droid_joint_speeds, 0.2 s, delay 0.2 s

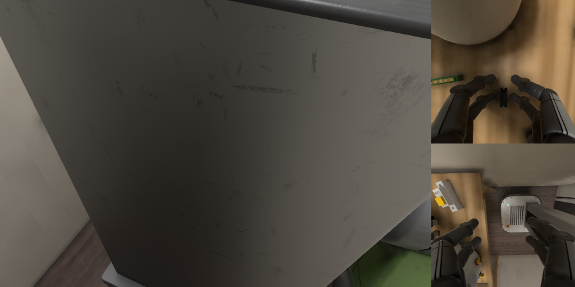R joints -4 -57 30 136 126 140 -50, 195 -191 917, 0 0 -100, -100 -1 0, 84, tips 19 -50 147, 18 50 147, -18 50 147, -18 -50 147. L joints -48 41 13 21 138 103 17, 450 -150 805, 0 25 -97, 100 0 0, 25, tips 18 20 146, 18 -20 147, -18 -20 146, -18 20 146. Torso joints 778. Base. Camera -255 -49 1442, 70 21 -68, 35 -93 8

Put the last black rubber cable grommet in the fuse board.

[0.00, 0.00, -0.01, 0.00, 0.00, -0.01, 0.00, 0.33, 0.000, 0.000, 0.000, 0.000, 0.000, 0.000, 0.000, 0.000, 0.000, 0.000, 0.000, 0.000, 0.00, 0.01, -0.01, 0.00, 0.00, -0.01, 0.00, 0.80, 0.000, 0.000, 0.000, 0.000, 0.000, 0.000, 0.000, 0.000, 0.000, 0.000, 0.000, 0.000, 0.001, 0.000, 0.000, 0.00]
